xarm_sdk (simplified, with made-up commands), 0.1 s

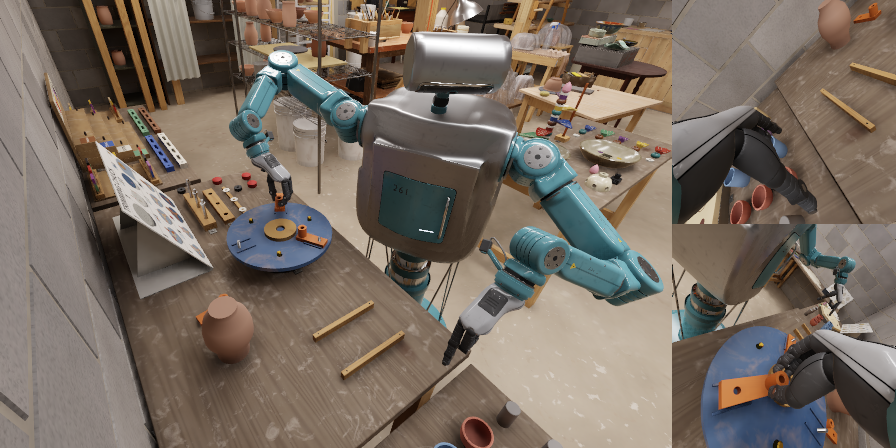R 278 -362 150, 5 0 -100, 18 98 1, 15, tips 14 30 124, 24 60 125, 6 60 126. L 482 219 133, 0 0 -100, -92 39 0, 72, tips 15 12 123, 16 -106 124, 6 -44 74. Base. Camera 944 160 706, -71 -36 -61, -47 88 3
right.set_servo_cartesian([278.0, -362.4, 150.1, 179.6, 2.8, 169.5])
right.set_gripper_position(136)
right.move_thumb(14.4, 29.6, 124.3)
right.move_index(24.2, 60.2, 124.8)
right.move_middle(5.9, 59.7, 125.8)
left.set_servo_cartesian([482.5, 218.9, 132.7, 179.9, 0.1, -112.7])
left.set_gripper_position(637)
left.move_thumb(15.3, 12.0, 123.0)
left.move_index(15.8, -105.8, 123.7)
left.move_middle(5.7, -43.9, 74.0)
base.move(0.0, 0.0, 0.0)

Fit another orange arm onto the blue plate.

right.set_servo_cartesian([276.8, -363.2, 148.1, 179.6, 2.8, 169.5])
right.set_gripper_position(7)
right.move_thumb(15.8, 46.5, 119.4)
right.move_index(22.9, 53.8, 123.0)
right.move_middle(5.6, 52.0, 122.8)
left.set_gripper_position(635)
left.move_thumb(15.6, 11.5, 123.5)
left.move_index(15.8, -105.0, 124.0)
left.move_middle(6.0, -43.8, 74.5)
base.move(-0.1, 0.0, 0.0)
